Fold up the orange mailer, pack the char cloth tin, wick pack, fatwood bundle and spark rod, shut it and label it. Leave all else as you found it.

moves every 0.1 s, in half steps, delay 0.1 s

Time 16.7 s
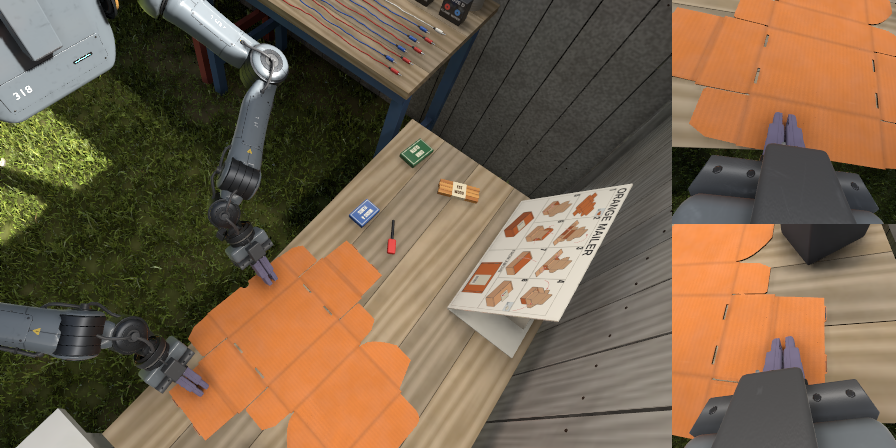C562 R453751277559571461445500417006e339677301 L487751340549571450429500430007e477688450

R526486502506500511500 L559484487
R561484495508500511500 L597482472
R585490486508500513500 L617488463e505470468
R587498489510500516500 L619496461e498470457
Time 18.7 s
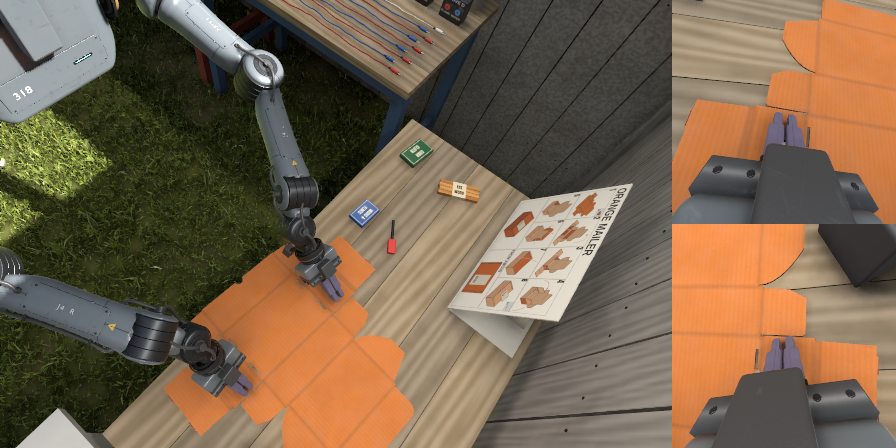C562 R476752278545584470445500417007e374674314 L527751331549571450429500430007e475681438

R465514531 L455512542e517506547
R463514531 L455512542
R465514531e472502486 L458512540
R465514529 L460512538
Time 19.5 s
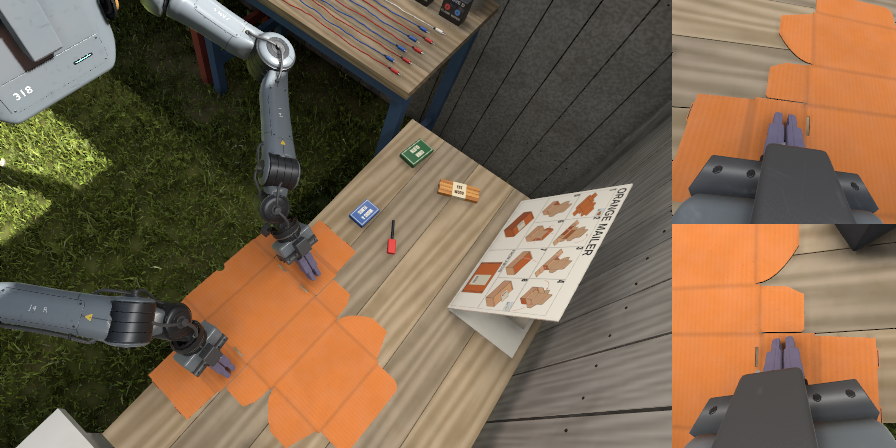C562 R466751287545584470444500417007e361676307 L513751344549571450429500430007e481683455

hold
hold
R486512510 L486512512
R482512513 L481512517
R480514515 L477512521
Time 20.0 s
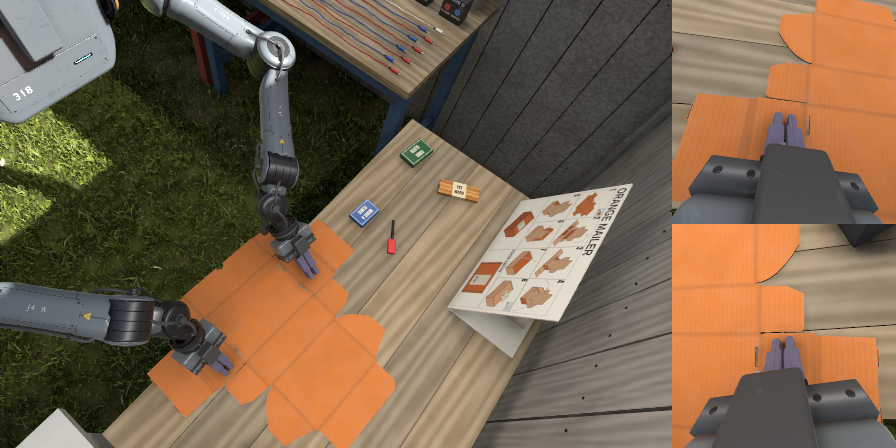C562 R465752288544585470445500417007e360676307 L512751345549571450429500430007e481684456

R479514517 L476512523
R479514517 L474512524e504498515
R479514517 L474512524
R479514517 L474512522
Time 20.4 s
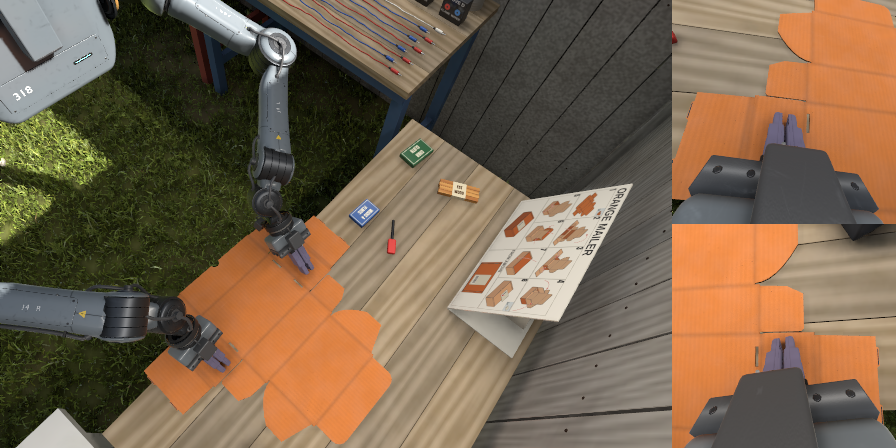C562 R463751290545584470445500417007e358676306 L508751348549571450429500430007e482684459

R477514517 L476512523
R479514517 L477512521
R480514515 L479512519
R484514514 L482512515
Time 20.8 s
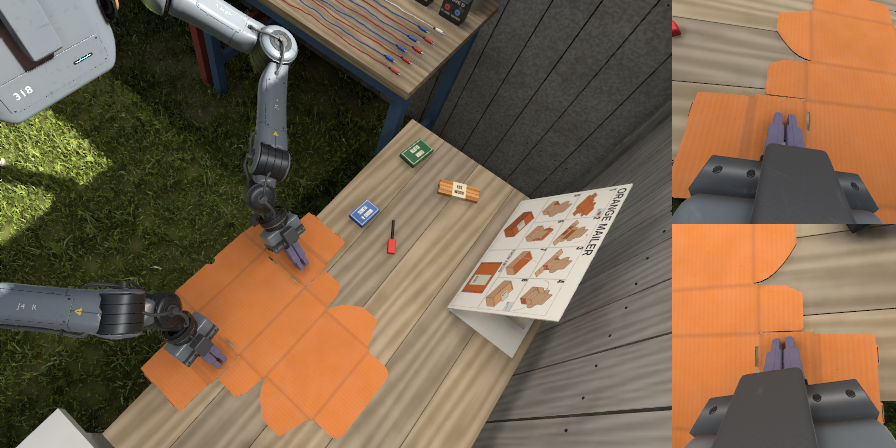C562 R461752291545584470445500417006e356677305 L505751351549571450429500430007e482684462

hold
hold
hold
R498492498504502501511 L506492499503500509511
R506474485506506499532 L522474487504498515532
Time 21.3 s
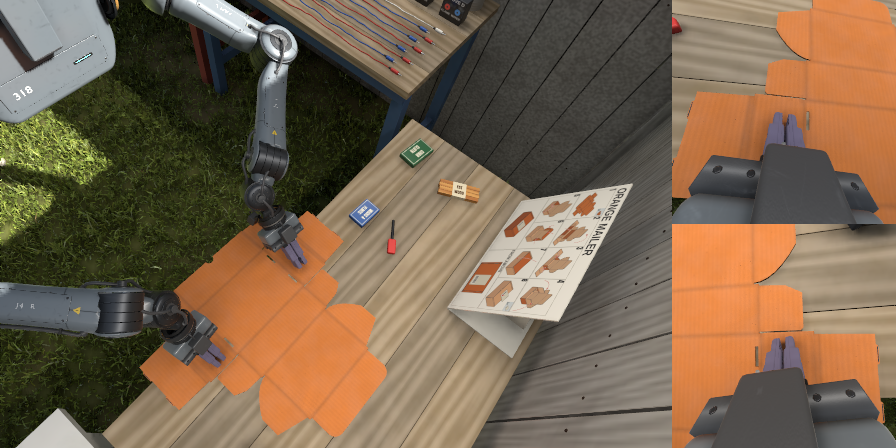C562 R460752292545584470445500417006e355677305 L505751351549571450429500430007e482684463

R523472467509510493500e518484501 L545472468503494519500
R535484455511512492540 L559484454505494523540
R536492451511514492532 L561494455504494525540e489474424
R531494458509512491500 L554498462505494523535
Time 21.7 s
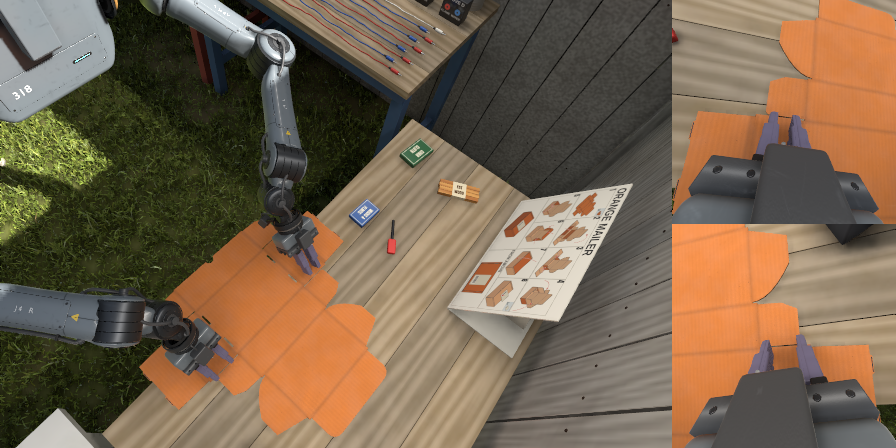C562 R464747286546585473439508421042e358675306 L513747345540579453431492428025e481682454

R517498478507508495500 L532498478504496515500
R503500492
hold
R498502502
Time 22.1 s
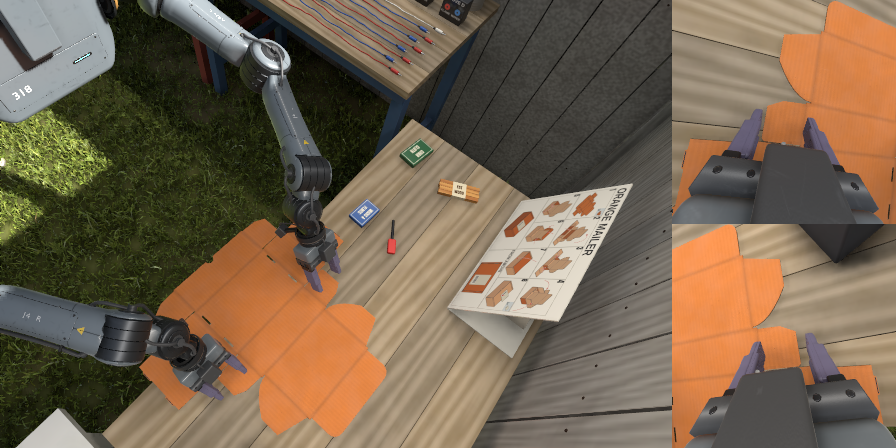C562 R469746280547584475435514426060e362674307 L521746340532584456435486425060e479677442

hold
hold
L502502500
R502500500
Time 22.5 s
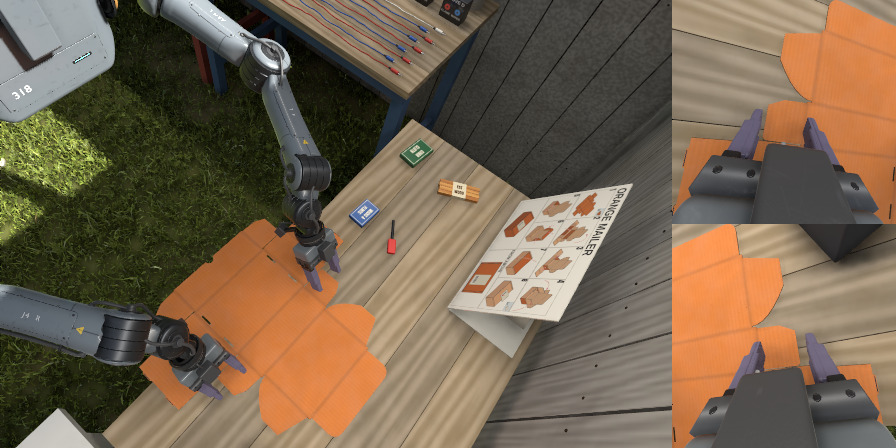C562 R468747280547584474435514426060e362674307 L521747340532584456435486425060e479677443

hold
hold
hold
L500500500
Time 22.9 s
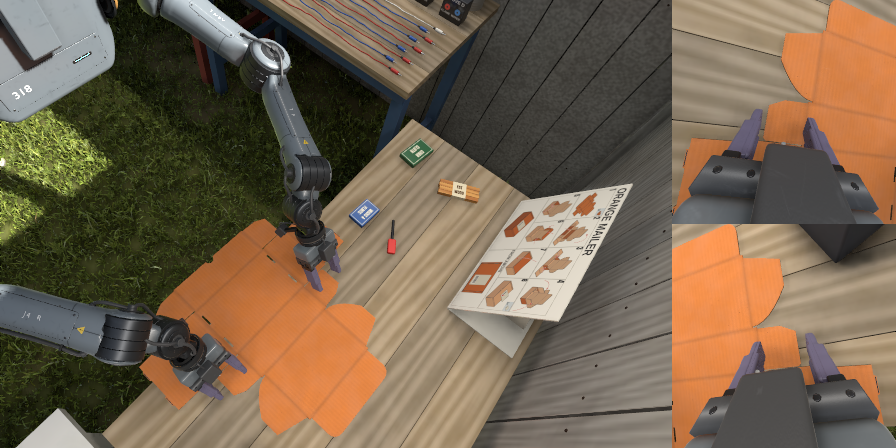C562 R469747280547584474435514426060e363674307 L521747340532584456435486425060e479677442

R501508504 L500506498
R506520511 L497516495
R508524511 L493520495
R505520507 L496518497
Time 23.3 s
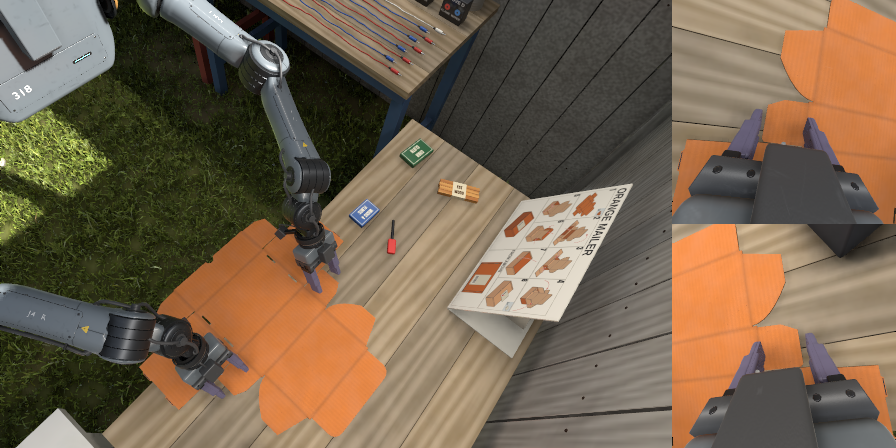C562 R470749282547584475435514426060e363675308 L520749339532584456435486425060e479678442

R502512502 L498512498
R503504505 L497504495
R505504507 L497500495
R507502507 L497500495
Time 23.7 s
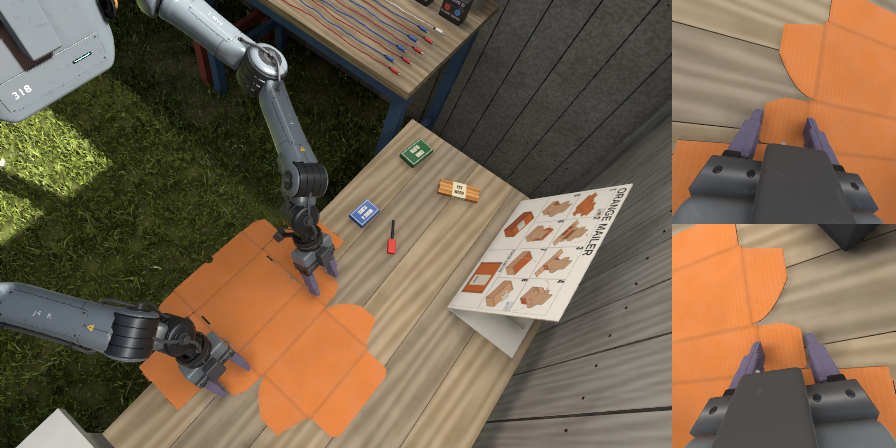C562 R470751282547584474434513426060e364677309 L520751338532584456435486425060e478679441

R507498509 L496496497
R507492509 L496488497
R507480507 L497478495
R509472507 L493472491
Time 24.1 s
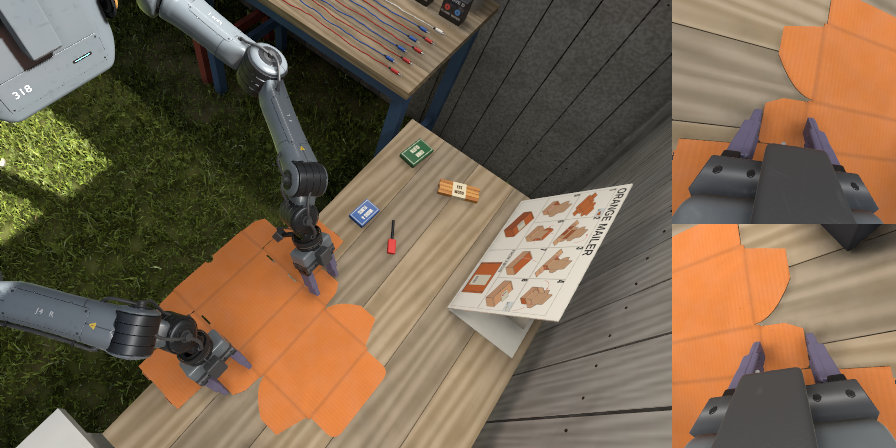C562 R471751283546585474434513426061e365676309 L519750339533584457435487425061e478679441

R511468510 L490470488
R514468514 L488470486498502502500
R505482507 L495482493
R491504491 L509504509
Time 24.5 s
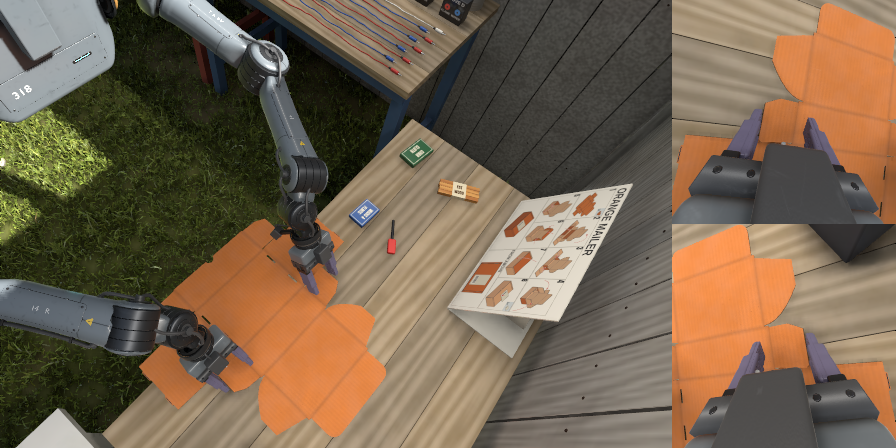C562 R472744284547584474434513426061e365674309 L518743337533584457435487425061e479677440

R484526483 L513528518
R489540490e494512501 L508542513
R500536502e503508505 L498536500
R509516509 L491516491
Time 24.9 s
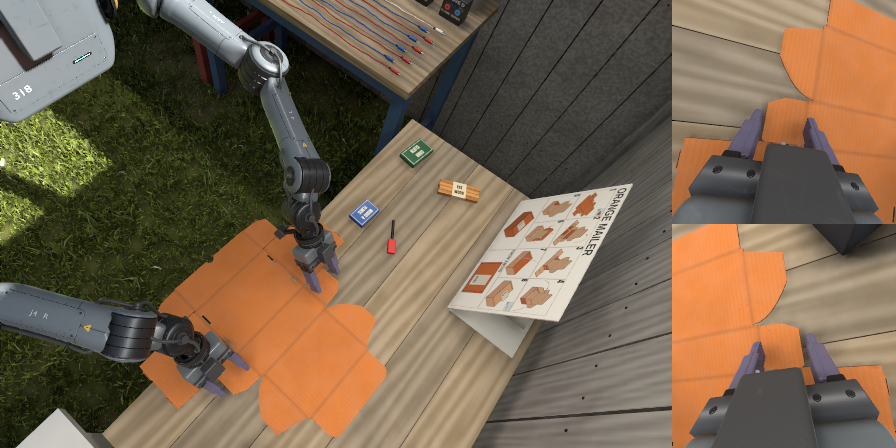C562 R470750282547585474435514426060e364676308 L520750340532584456435486426060e478679442

R513494510 L492494487
R512478512 L492478489e503486492
R514468516 L488468486
R517468521 L483468481
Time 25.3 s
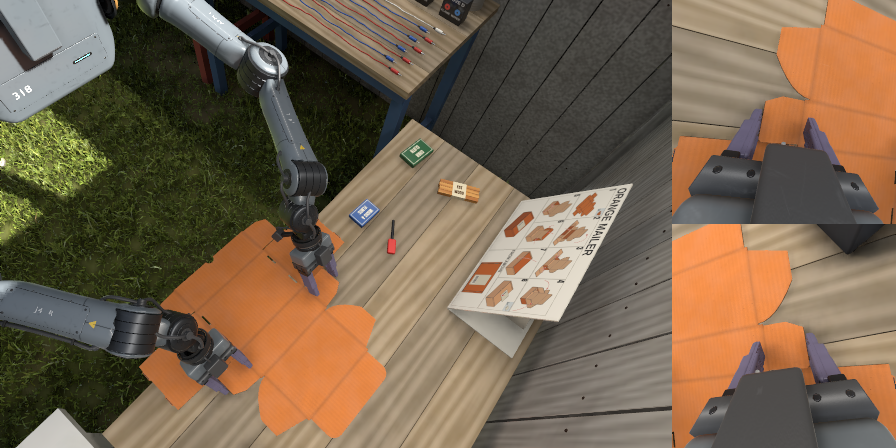C562 R471748283546585474434513426061e365675309 L519748338532584457435487425061e478678440

R524472528500498498494 L476472474498500502494
R533476539 L465476464
R541482551503498496485 L456484453498502502485
R543494551504498499500 L456494453
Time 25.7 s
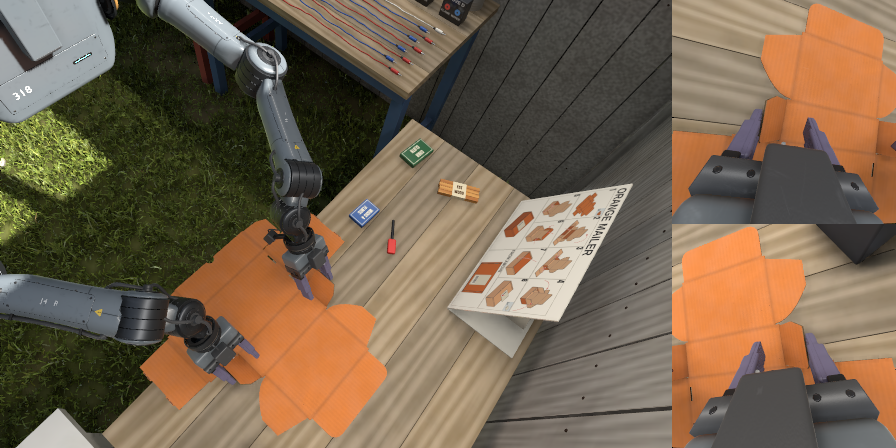C562 R475742287546584472434512426060e368673310 L515742333533584457435487425061e477676437

R541506549504498501491 L456504455498502502477
R537528548 L458526457
R531538539500500498500 L469534467
R520540525e519510521 L477538476
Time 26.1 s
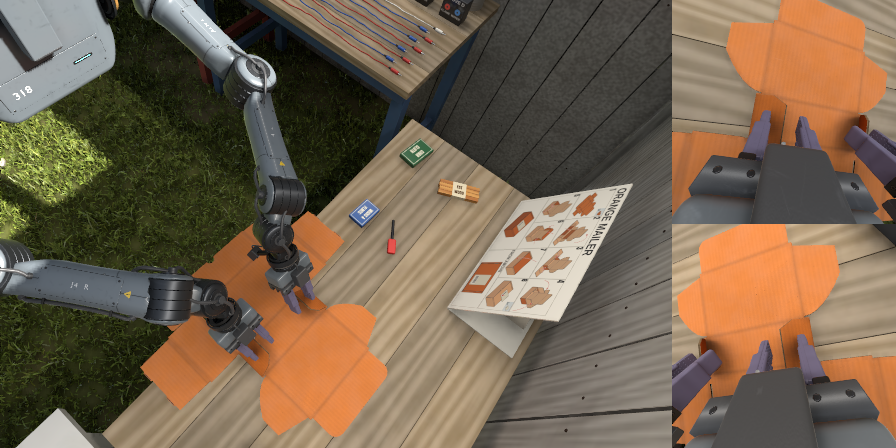C562 R485744299547585474435513426038e377674316 L506744322532584456434486426038e472677428

R505516507 L493518493500500500500
R490476486 L512478512
R479464465497500506500 L532464527505500497500e522476513
R475480452492500513500 L544480531513500494500
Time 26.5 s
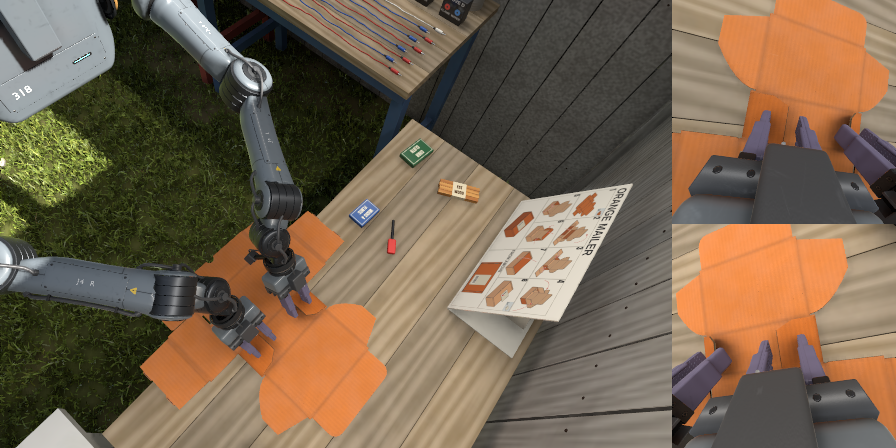C562 R485745298547584473434513426038e378675317 L506744323533584456435487426038e470677426

R473504451491498517503 L546504533519500495503
R470524455497498520500 L539522534520500499500
R476524468500500516500 L526524526516500502500
R490512488 L512512512
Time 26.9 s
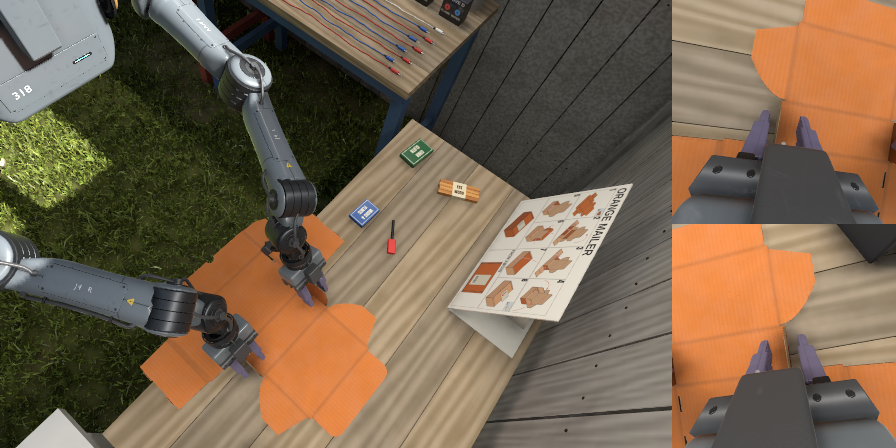C562 R479747288536589471434501425041e380671318 L515746330534588468434498425041e470672424

R498502498500500502500
hold
hold
hold
hold
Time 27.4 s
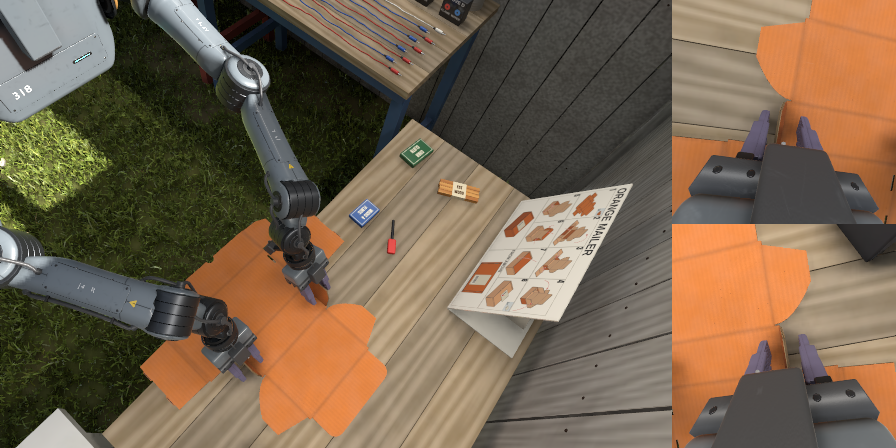C562 R478747288534589470434500425041e382671319 L516747331534589469434499425041e469672422

R502500502500500500485
R503500505500500500471
R503500505
R504500503500500500460
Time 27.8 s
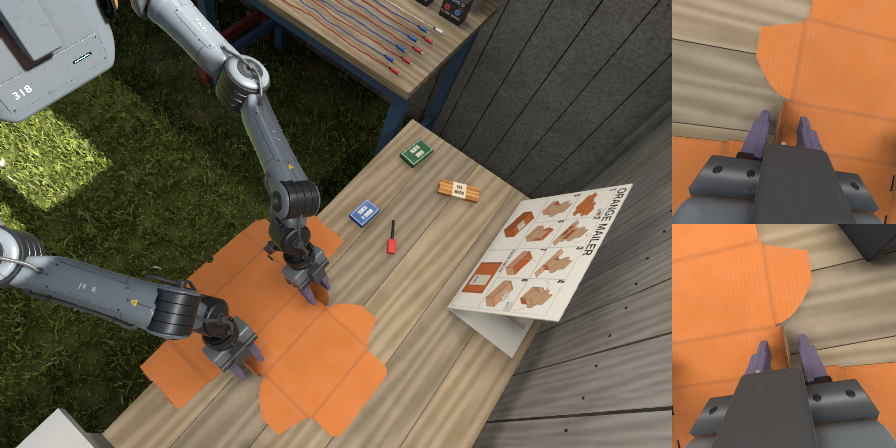C562 R479747288534589470434500425036e382671319 L516747331534589469434499425041e469672422

R502500502
hold
hold
R500500500498500498500 L500500500502500500500
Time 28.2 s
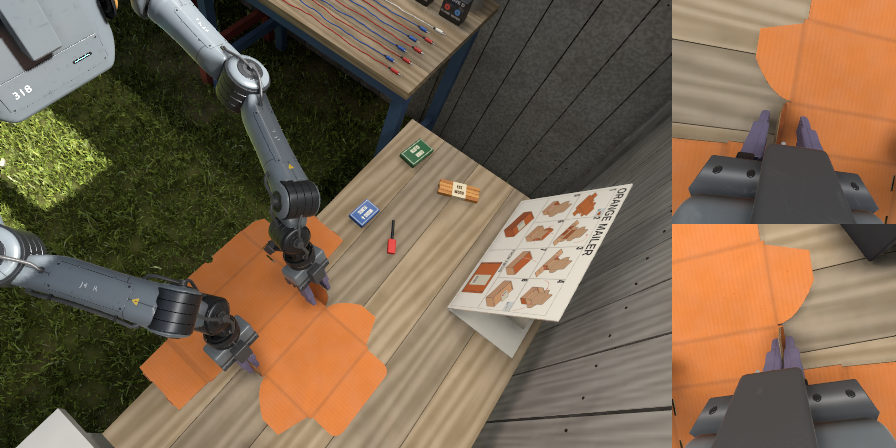C562 R479747289534589470434500425006e383671320 L516747331534589469434499425041e469672422

R498494502488500488500 L495496505506500503500
R493488505477500476500 L489490508507500507500
R489488508473500468500 L484490512509500509500
R486486512469500463500e420514456 L482490515510500512500
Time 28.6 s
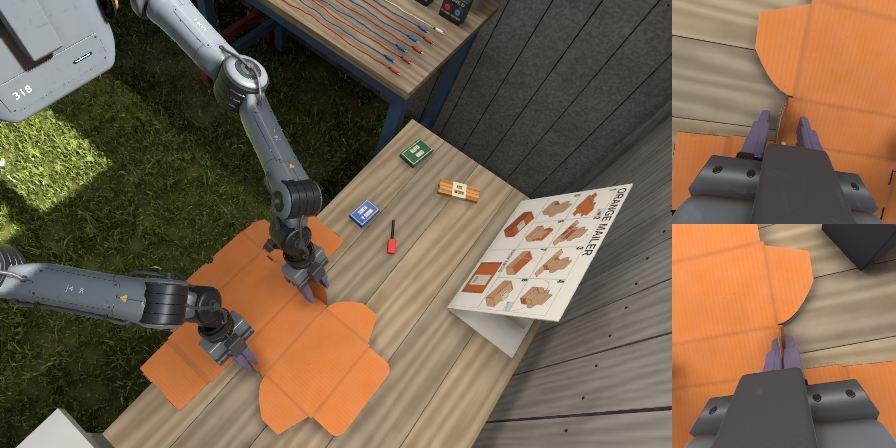C562 R478745289544580460434499425006e375673314 L514745332531591473434500425041e468670420

R486486514465500460500 L481490517510500514500
R485488516464498458500 L481492517510500514500
R484492514473498466500 L483496516511500510487
R489498508487500482500 L489496506505500505500
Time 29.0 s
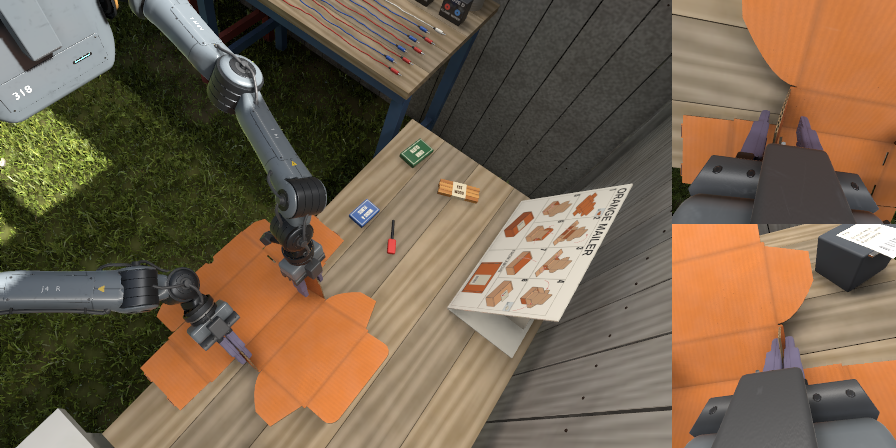C562 R475742292564553444434500425006e361675307 L510744335522596480434499425041e466666417

L496498499502500502474
R502502500 L500500500
L498500498500500500476
hold
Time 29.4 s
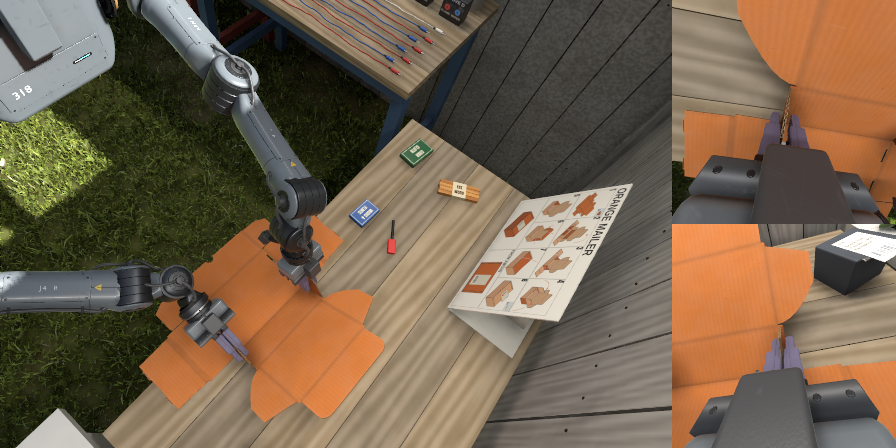C562 R474742293566548442434500425006e359675306 L509743336520596482434500425008e464665414

R500500500
hold
R500500500498500500524
hold
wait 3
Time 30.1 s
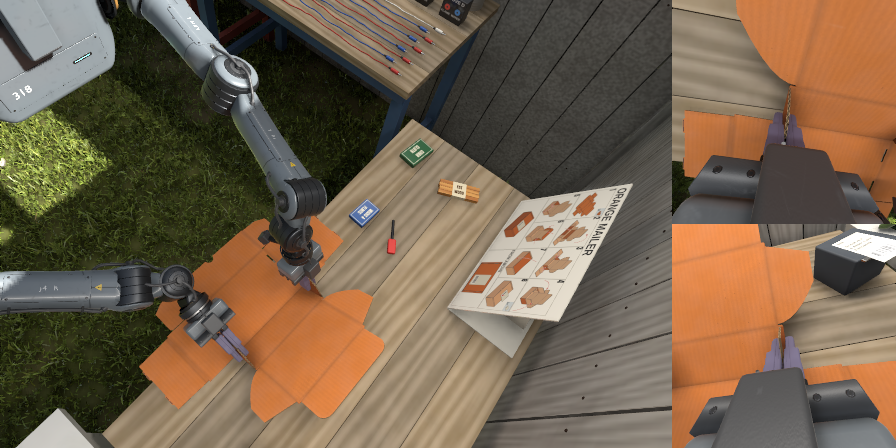C562 R474742293566548442434500425006e359675306 L509743336520596482434500425006e464665414

hold
hold
hold
R498500502504500503505 L500502498497500495500
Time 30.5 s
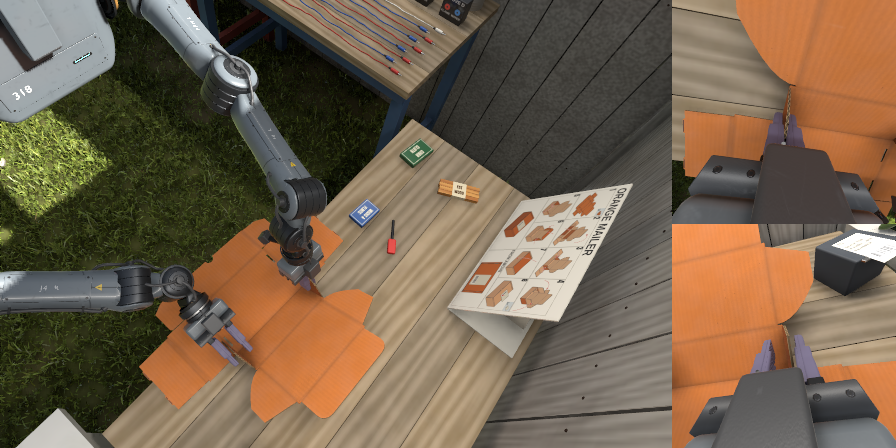C562 R474742293566548442434500425030e359675306 L509743336520596482434500425006e464664414

R495502505512500512500 L498502502490500488500
R491504507517500521500e496504499 L497502506484498483500
R491504509519500523500e504502503 L495502507482498483500
R489504508522500526504e513506508 L493502507481500481500
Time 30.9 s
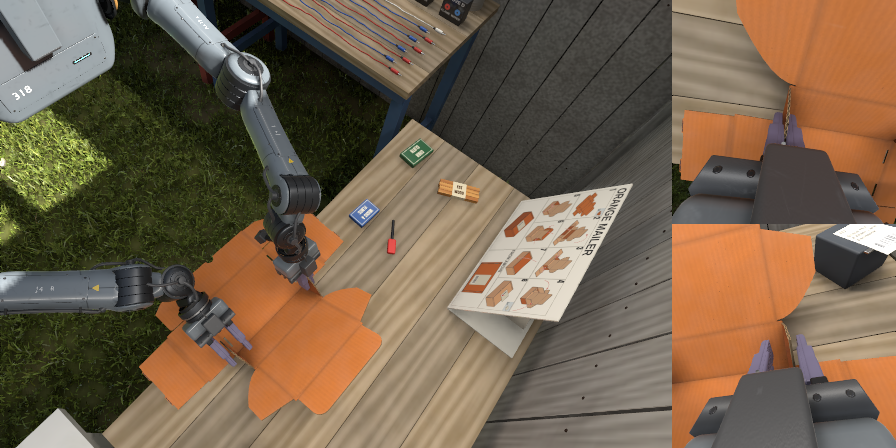C562 R473742293561557446434500425035e358676306 L508743336527593477434500425006e471670423

R482506509531500535500e530502515 L491502509476500472500e538534583
R478510513538500542500e553490522 L488502510471500467500
R475518520542500547500 L486504512469502465500
R472522524539500548497 L486506514469502465500
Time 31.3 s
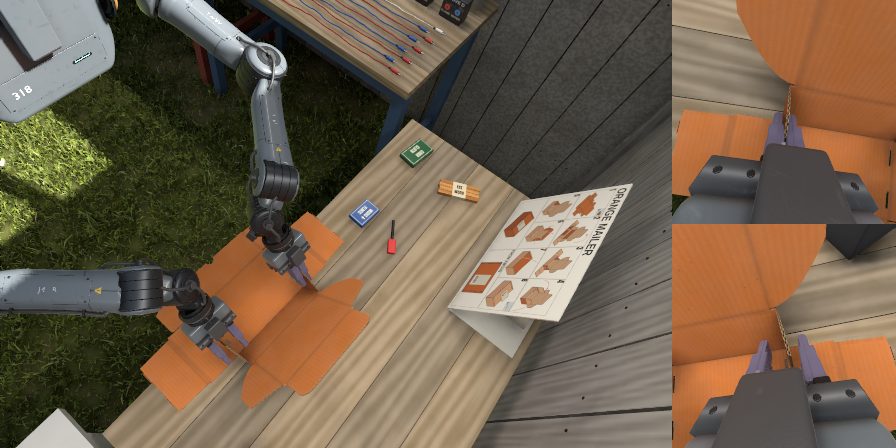C562 R470744296544581462434500425039e365676309 L506743338544581461434500425006e478677440

R474522524536500542500 L486506512472500470500
R479520521531500535500e581462551 L488506512477500476500
R482516515526500530500e582456559 L488506510481500479500
R491504509513500518479e556470545 L493504507488500488500
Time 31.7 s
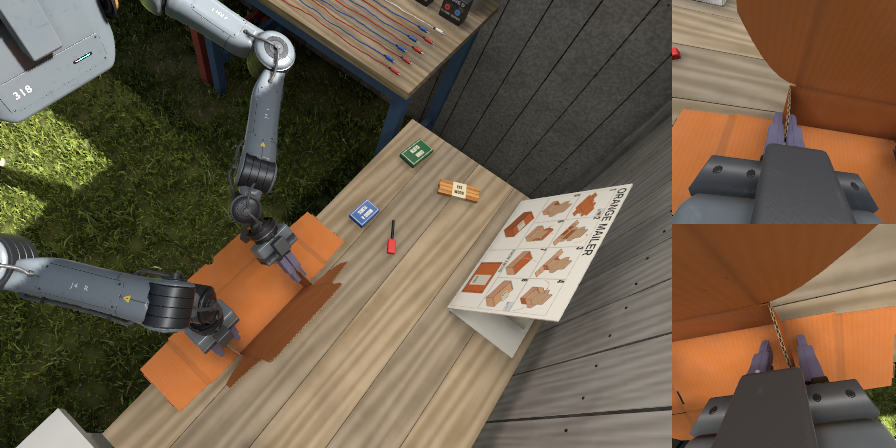C562 R464749301515598487434500424036e382670319 L504743340560559447434500425006e482679452

R499500508503500507464 L497504504
hold
hold
hold
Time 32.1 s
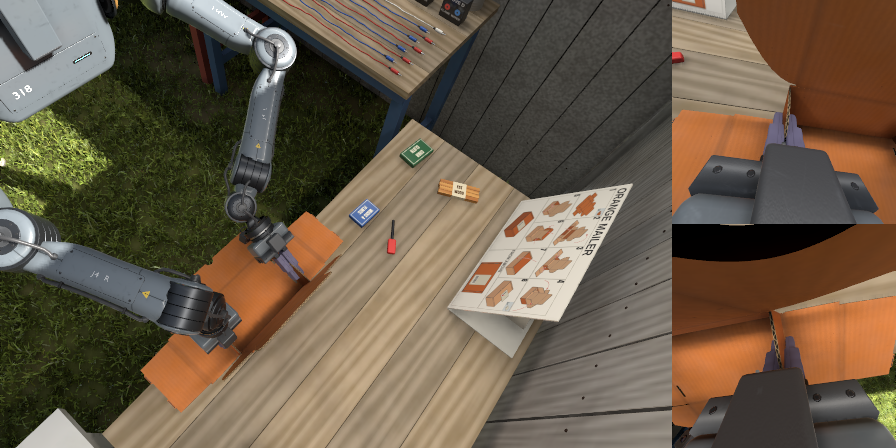C562 R463749302507600493434500425007e389666324 L503744341564553444434499425006e483678453

L500502502500500500524
hold
hold
hold
R500502500 L500500500
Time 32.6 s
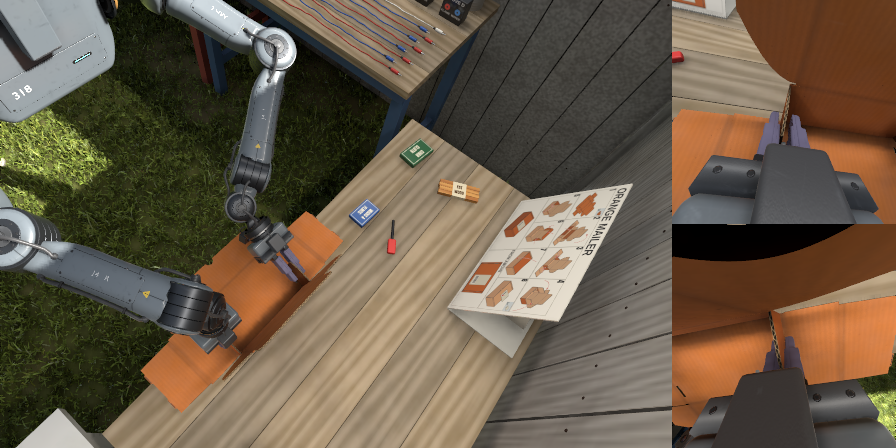C562 R463749302507600493434500425006e389666325 L503744341564553444434499425023e483678453

hold
R500504500498500498500 L495496503
R500508502491500491500 L479482519
R498512502483500481500 L460466536
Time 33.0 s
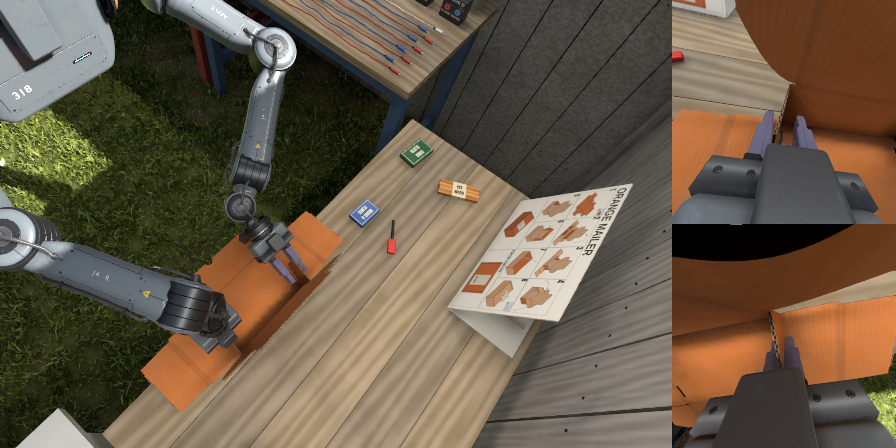C562 R463749303508599493434500425006e389666324 L503744341564553444434499425030e483678453

R496516501480500475500 L443468546502502502495e510494538
R493524503476500470500 L424484549505502509500e503512537
R495524503478500474500 L410498549506500515489
R493518503490500486500 L398516547507500521500
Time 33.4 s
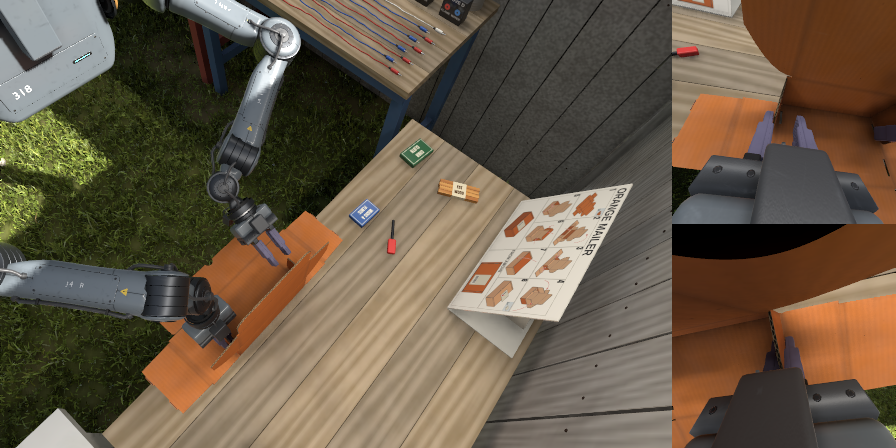C562 R463752303525594477434500425006e373674313 L490737350561556444433498425030e485678462

L392528546509502524486
L392532548511502524500e440602525
L390530548510500526496e418616520
L390530548510500526500e390624522
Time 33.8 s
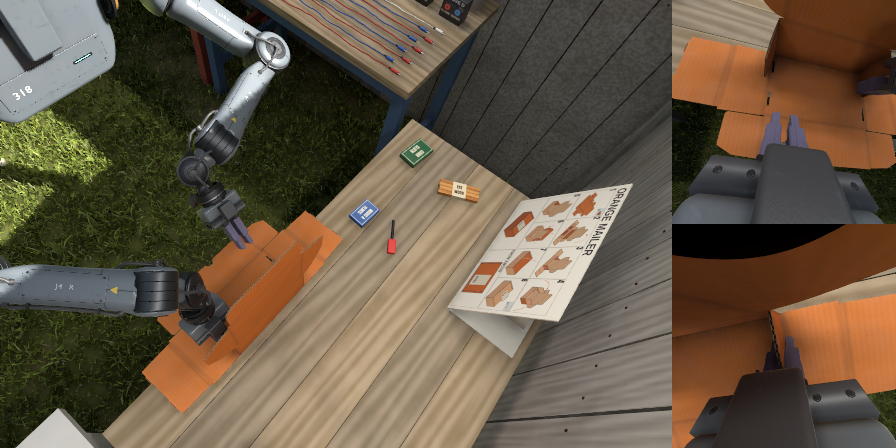C562 R463752303529592475434500425006e370675311 L470741359552567447433493426012e476696469

L409528543509500522500e388604522
L452516525504500511500e433554512
hold
R495522503496500497500
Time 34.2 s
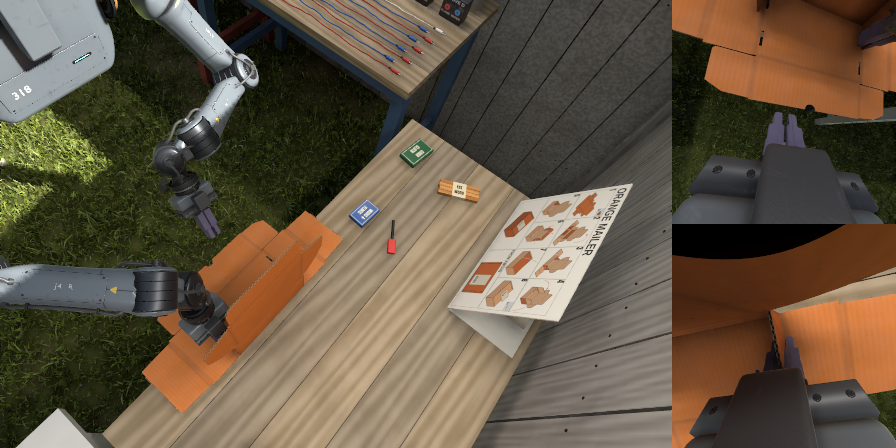C562 R463752303530592474434500425006e370675312 L449747368539578451435485426007e456716473

hold
hold
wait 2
L495502507
L493502509
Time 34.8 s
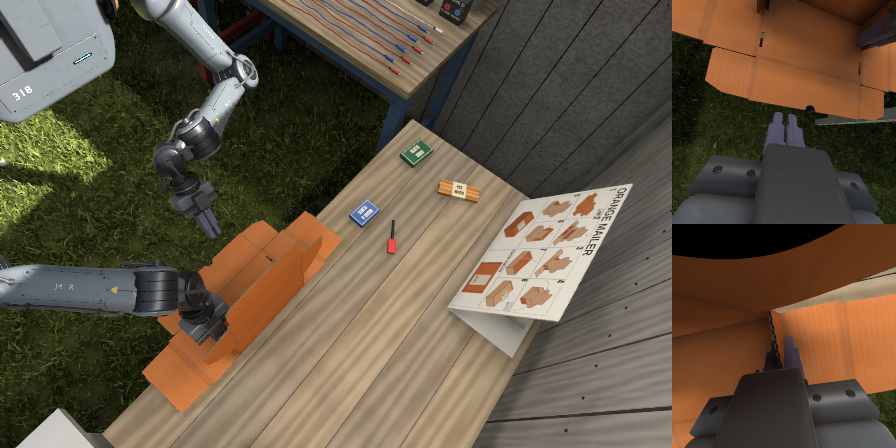C562 R463752303529592474434500425006e370675311 L450746368539578451435486426007e456716473

L495502507
hold
hold
L492532497500498502500
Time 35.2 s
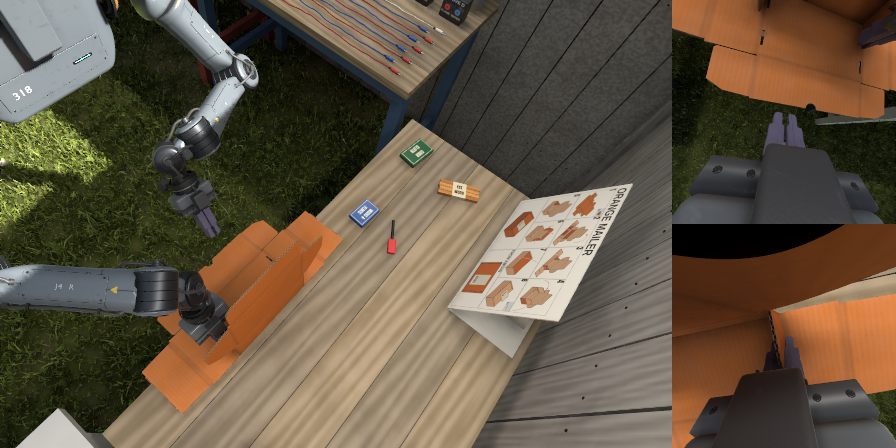C562 R463752303529592474434500425006e370675311 L449747368539578451435486426007e456716473

L489562490500494502500e571440482
L504568488500494500500e554448480
L512558486500498500500e538460475
L525534483e521472479
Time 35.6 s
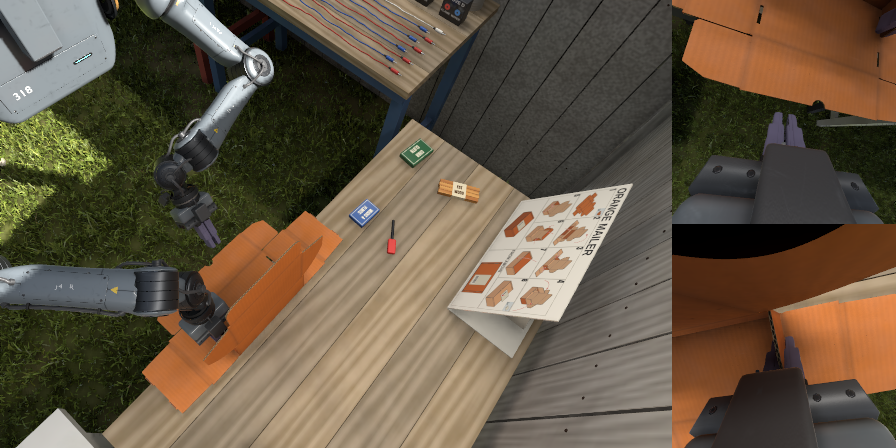C562 R463752303529592474434500425006e370675311 L449759365541578452437486424007e467707470

L529500480e501496490
L523474483e484514496
L516456488e472528498
L517442482e463534492
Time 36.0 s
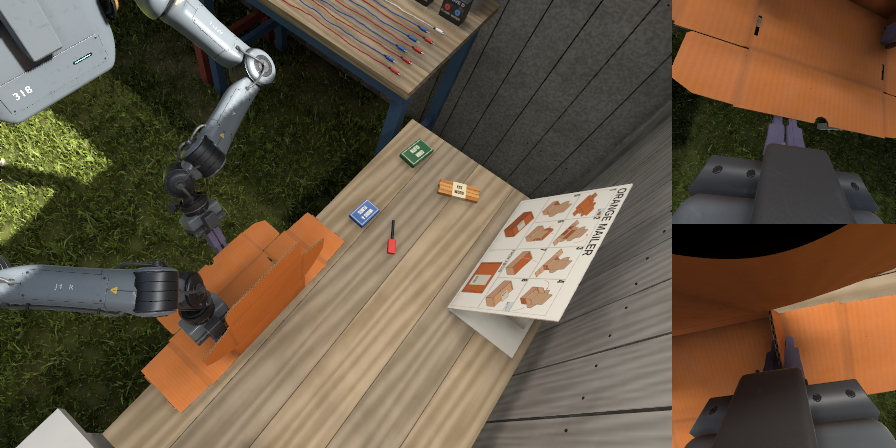C562 R463752303529592474433500426006e370675311 L454757361540578452437486424007e468706467

L524440475e455536479
L531444466e459528464
L539456457e475512454
L540472451e495492451
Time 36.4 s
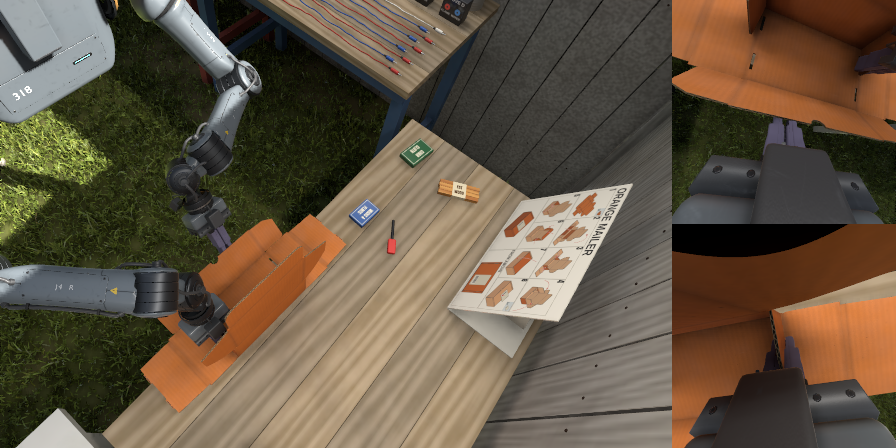C562 R463752302529592474433500426006e370675312 L460745355540578452437485424007e459713463

L541490445e519470454
L543502444e531460458
L550506447e530460462
L549510455e525464469
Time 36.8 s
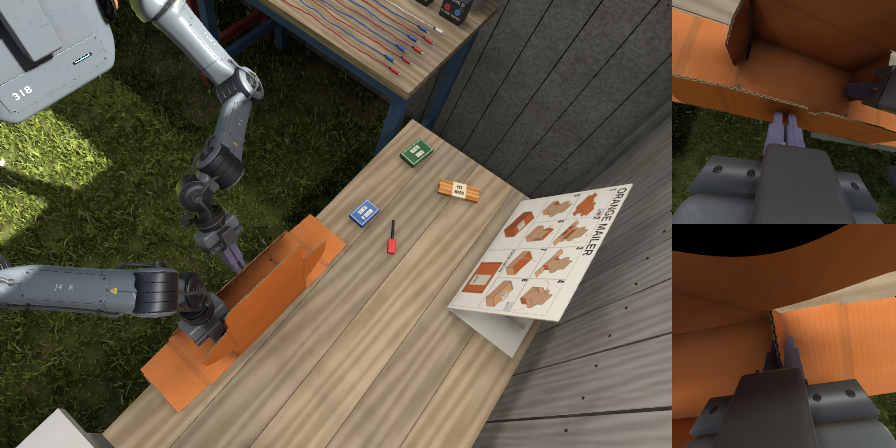C562 R463752302529592474433500426006e370675312 L469744343540578452437485424007e461709454

L539518467e519472479
L516512490e509486493
L476492527e492512515
L449478559500500500500
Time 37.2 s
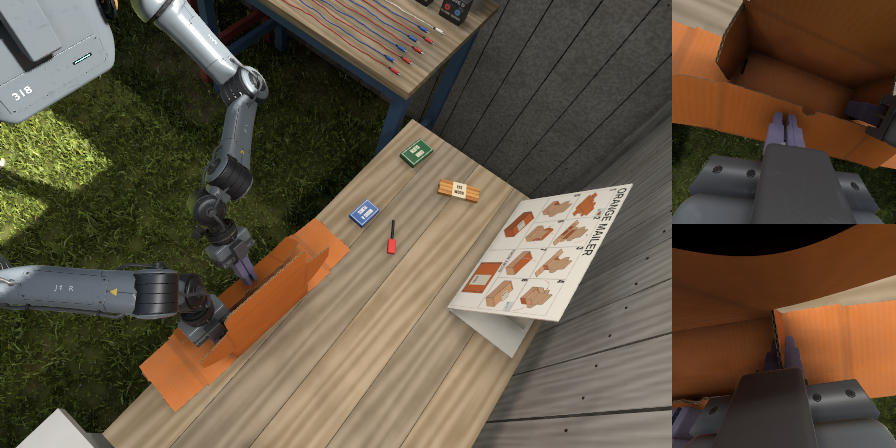C562 R462752302529592475432501427007e370675312 L474745338541578452437486423007e465704449

L443478582
L458488593502500500500
L485504599506500499500
R495520505 L513520601508500499500e482524568
